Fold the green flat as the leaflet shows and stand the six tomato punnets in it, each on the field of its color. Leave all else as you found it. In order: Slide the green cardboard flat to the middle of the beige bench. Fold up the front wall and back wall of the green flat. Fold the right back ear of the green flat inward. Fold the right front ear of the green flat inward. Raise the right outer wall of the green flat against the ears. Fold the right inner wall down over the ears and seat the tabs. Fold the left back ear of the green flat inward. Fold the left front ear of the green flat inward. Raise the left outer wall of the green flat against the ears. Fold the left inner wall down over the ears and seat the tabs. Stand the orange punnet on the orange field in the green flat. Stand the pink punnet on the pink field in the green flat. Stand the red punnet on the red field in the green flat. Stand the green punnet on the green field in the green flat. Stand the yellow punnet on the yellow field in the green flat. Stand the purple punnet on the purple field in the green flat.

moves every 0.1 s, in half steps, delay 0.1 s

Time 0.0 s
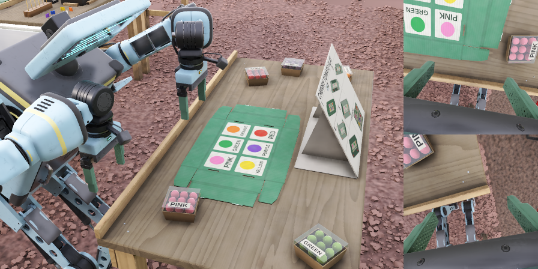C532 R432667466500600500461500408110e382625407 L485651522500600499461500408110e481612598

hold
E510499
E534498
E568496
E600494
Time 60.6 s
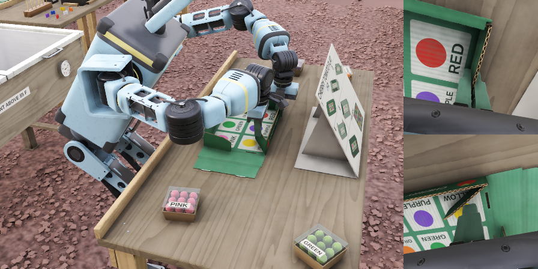C532 R534695555503600508469509406000e479647497 L562705603498600500595502468002e531630670

R419488451e424490446
R418498447
R421508440
R429514434
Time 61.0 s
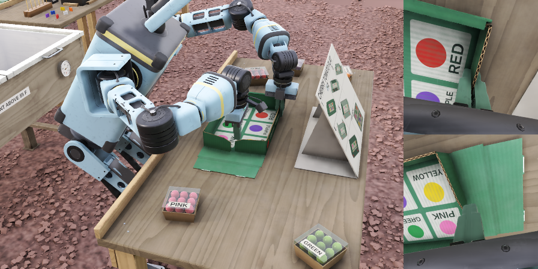C532 R516693544503600509469510406000e463646485 L562705603498600500595502468002e531630670

R440522426
R451526421
R456528418
R462528423500500500500
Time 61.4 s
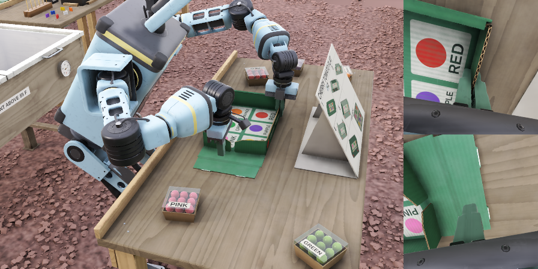C532 R503698528503600509469510406000e442649477 L562705603498600500595502468002e531630670

R477518452
hold
hold
R502500500
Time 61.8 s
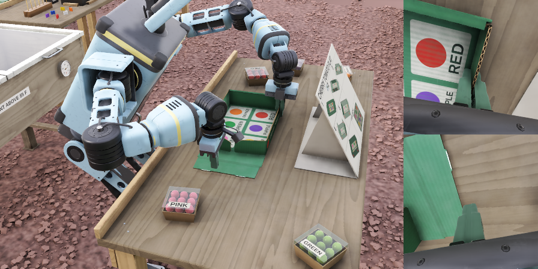C532 R499701519503599510469510406000e430650475 L562705603498600500595502468002e531630670

R500506500 L500500500
R499538504500502500500 L500478500
R498568511 L500456500
R503552520506502499500 L500462500
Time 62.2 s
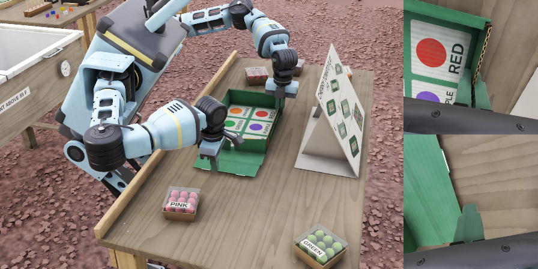C532 R499707520503599509468510406000e430651475 L562702603498600500595502468002e531629670

R509514531511500495500e504498499 L500484500
R513470540521500491500
R517448549528500489500
R521482557528500489500
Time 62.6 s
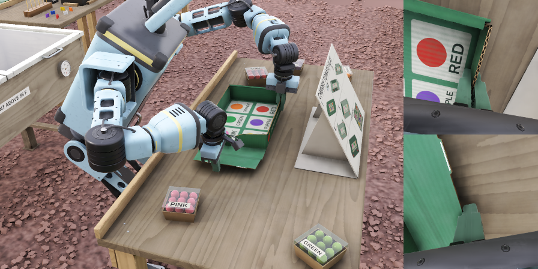C532 R501707526507598520468522408000e431651475 L563699604499600502595502468002e531627671

R522528559523500493500
R521534555519500494500
R517518549517500494512 L494504491
R514484542519500494500 L497514497
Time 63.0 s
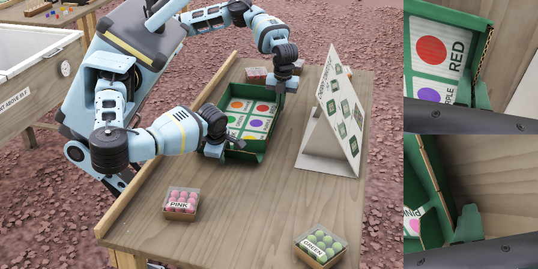C532 R505709538512592536470538413000e433653475 L562699603498600501595502468002e531627670

R508454537522500491532 L497526497
R508458537522500491500 L494534493
R506474534517498494524 L494536493
R497466503 L497528497
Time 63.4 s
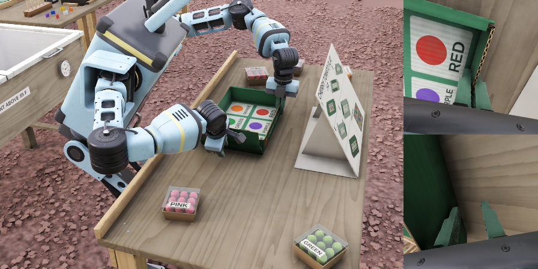C532 R507702545517585550472553420040e432653475 L562704603497600499594503467003e531630671

R487450480498500500503 L500516498
R494458499494500501500
R508478533493500504500e542488505 L500514498
R516494550491500504500
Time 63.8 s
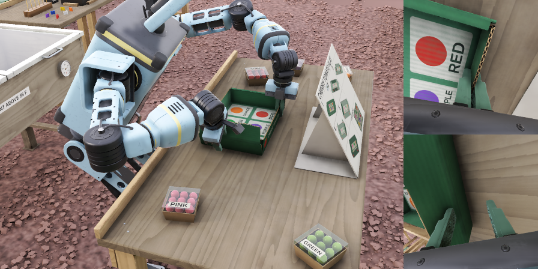C532 R505694546517586549472552419049e431651475 L562705603498600499594502467003e532631671

R516504550489500505500
R515514546485500506500
R513522540481500506506
R512522536479498507500 L500514498
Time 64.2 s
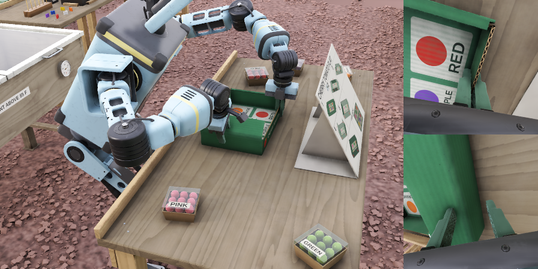C532 R508695556514591539470541414048e445650477 L562705603498600500594502467003e532631671

R511524530478498509500
R507530515472500513495
R502534502466500512486
R501532494464500512500
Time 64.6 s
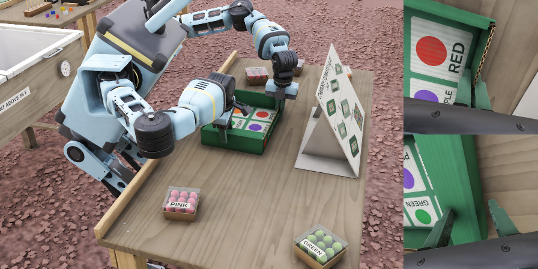C532 R510700561507597521468522408048e461649483 L562705603498600500594502467003e532631670

R497526488464500514492e556484537
R497520486462500515500 L500510498
R496514484462500513496 L500506500
R496510482462500513500 L500504500
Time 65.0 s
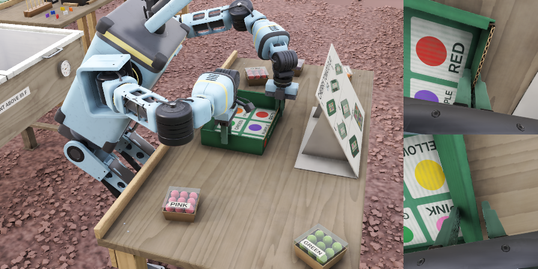C532 R510703559498600495468494406031e473645492 L562705603498600500594502467003e532631670

R494506483464500514500
R495504489478500509500
hold
hold
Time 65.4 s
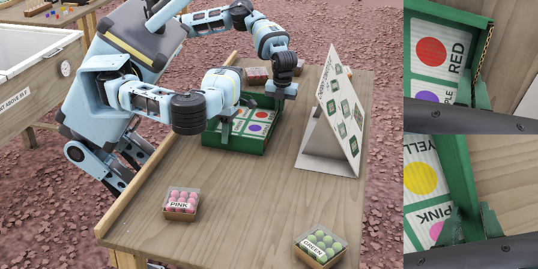C532 R509704558492597476468474409031e482643500 L561705602497600500594502467002e532631670

R496506493498500502468
hold
hold
R494506493497500503500 L505504503
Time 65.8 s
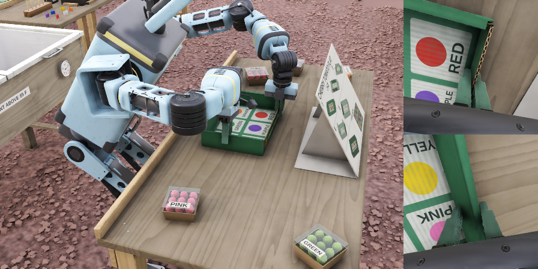C532 R509704557493597476468475408027e482643500 L561705602497600500594502467002e532631670

R494506493502500502500
R494506493516500496500
R497508495527500492500
R497508497531500491500
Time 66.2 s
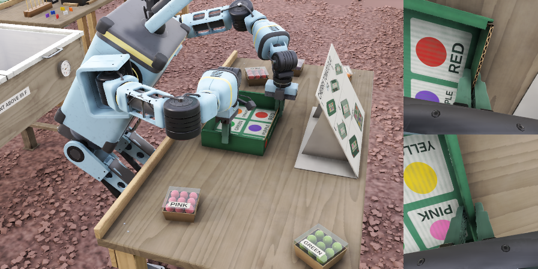C532 R509703557496599486467486407012e478644496 L561705602497600500594503467002e532631670

R497508495523498495500
R497506495508498498500
hold
hold
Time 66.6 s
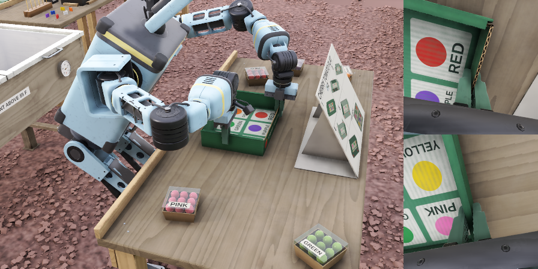C532 R509703557501600500467500406008e470647489 L561705602497600500595503467002e532631670

hold
L505504503502498498522
hold
R497506497500500502500
hold
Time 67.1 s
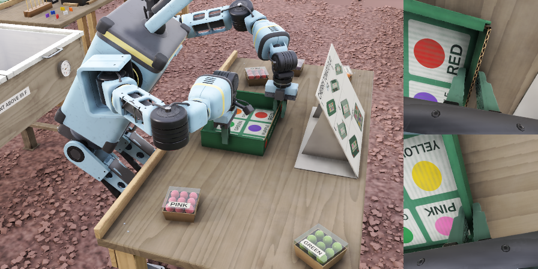C532 R509703557501600500467500405008e470647489 L562706603498600501595502468024e532631670

R497506497 L502488498
L503464497
L503448495
L503444495e491470498
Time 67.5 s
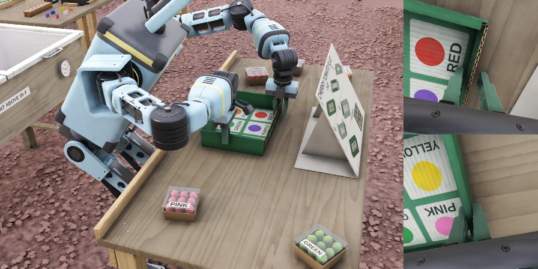C532 R509703557501600500467500405008e470647489 L562702602498600501595502468024e531629670

L489450480492500502500e493472497
L466460452481500506500
L453474431473502508492
L451484421472502511500
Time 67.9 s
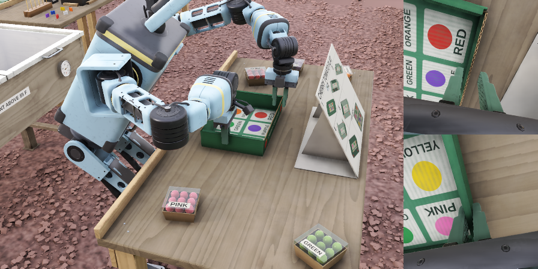C532 R509703557501600500467500405008e470646489 L559691597496600494595501468024e530624670

L455490418472500511492
L456494416469500509500
L458498413469502509490
L461500412469502509500e502526473
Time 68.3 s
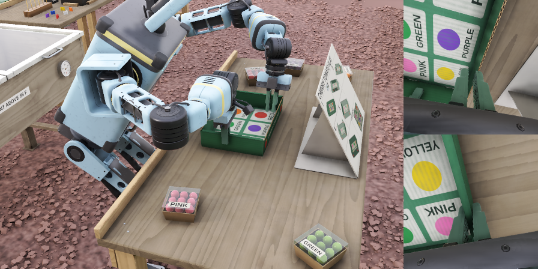C532 R509703557501600500467500406008e470646489 L548689579489595472594501467010e530628667

L464504414471500509500e500524471
L462506414471500509500
L464512414475500508500
L466522415487500505500
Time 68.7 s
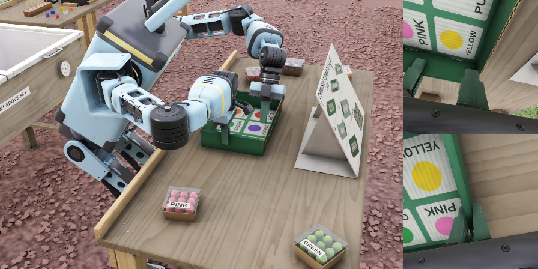C532 R509703557501600500467500405008e470646489 L540689560483586452594500466000e531634661

L475528434
L487534470
L499528496498500498500
L500526502
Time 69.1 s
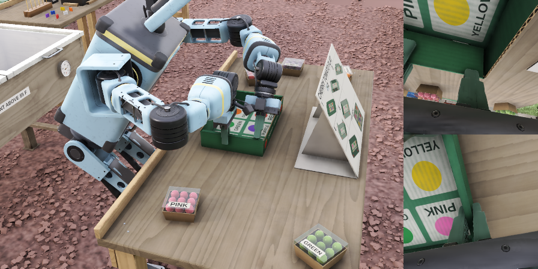C532 R509703556501600500467500406008e470646489 L534694547481582447594500466000e528640651

hold
hold
hold
L500532500
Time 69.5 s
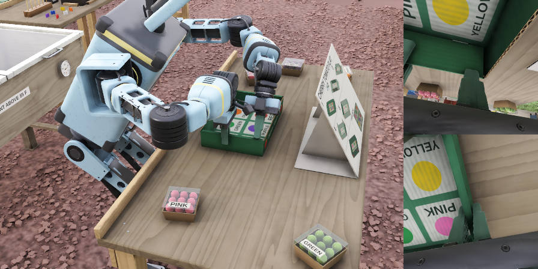C532 R509703556501600499467500406008e470646489 L534694547481581445594499466000e529640652

L500538500
hold
L500538500
hold
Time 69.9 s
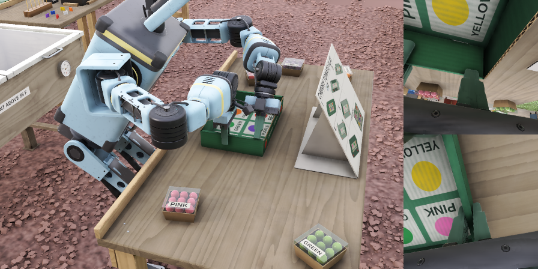C532 R509704556501600499467500406009e470646489 L535694547481581444594499466000e529641652

hold
hold
R498506500500498502510 L500546500
R498506500500498502508 L500554500
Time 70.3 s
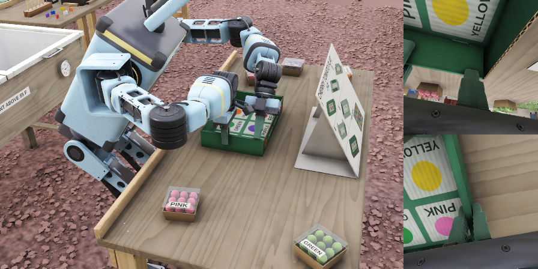C532 R509704556501600499467500406009e470646489 L535694547480580444594499466000e529641652

L500556500
hold
R505502495
hold
hold
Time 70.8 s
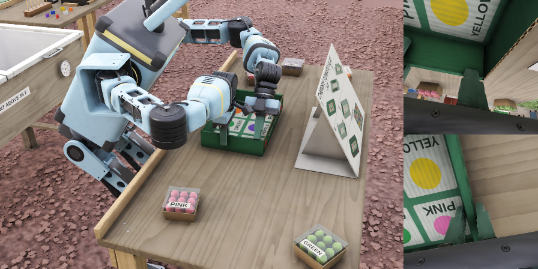C532 R508704557500600499468499405017e470647489 L534694547480580443594499466000e529642653

hold
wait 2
R507504494
R506506492
R505506495
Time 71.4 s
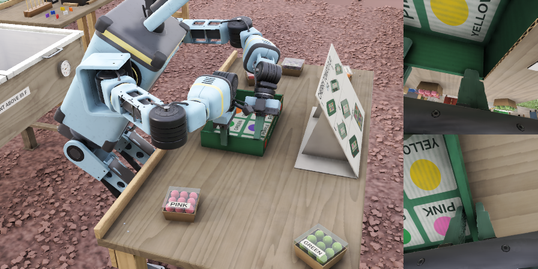C532 R509704556500600499468499405017e470647489 L534694547480579443594499466000e529642653

R505504497
hold
hold
L509516512
L517486519
